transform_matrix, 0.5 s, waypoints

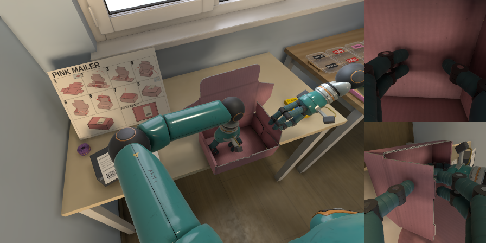R 457 -76 146, -11 78 -62, -10 61 78, 30, tips 0 -24 145, 12 23 146, -12 23 147. L 476 86 20, 1 -1 -100, -14 99 -1, 45, tips 0 32 145, 12 -30 147, -12 -30 147. Base. Camera 140 255 657, 62 -4 -78, -16 -98 -8
right matrix: -0.988 -0.105 -0.110 0.457 -0.151 0.612 0.776 -0.076 -0.014 0.784 -0.621 0.146; gripper: 0.030; thumb: 0.000 -0.024 0.145; index: 0.012 0.023 0.146; middle: -0.012 0.023 0.147
left matrix: -0.990 -0.143 0.012 0.476 -0.143 0.990 -0.012 0.086 -0.010 -0.013 -1.000 0.020; gripper: 0.045; thumb: 0.000 0.032 0.145; index: 0.012 -0.030 0.147; middle: -0.012 -0.030 0.147
base: 0.000 0.000 0.000

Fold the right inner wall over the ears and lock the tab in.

right matrix: -0.989 -0.103 -0.110 0.459 -0.150 0.609 0.779 -0.080 -0.013 0.786 -0.618 0.145; gripper: 0.029; thumb: 0.000 -0.023 0.145; index: 0.012 0.023 0.147
left matrix: -0.988 -0.151 0.010 0.476 -0.151 0.988 -0.007 0.086 -0.009 -0.009 -1.000 0.008; gripper: 0.048; thumb: 0.000 0.030 0.146; index: 0.012 -0.040 0.148; middle: -0.012 -0.033 0.148
